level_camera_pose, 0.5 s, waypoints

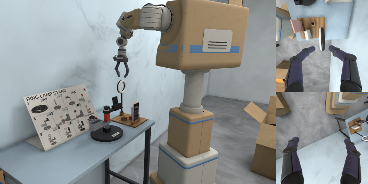R 441 -53 1499, -1 100 0, -88 -1 -48, 126, tips 0 -74 146, 0 74 147. L -110 234 1385, 0 100 0, -84 0 54, 38, tips 0 27 146, 0 -27 146. Base. Camera 555, 1 25 97, 100 -3 0
R610487625499600500412499452126t500500500i500500500 L472559596500600500416500554038t500500500i500500500 B500500500

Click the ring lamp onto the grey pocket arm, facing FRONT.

L472562596500600500415500553038
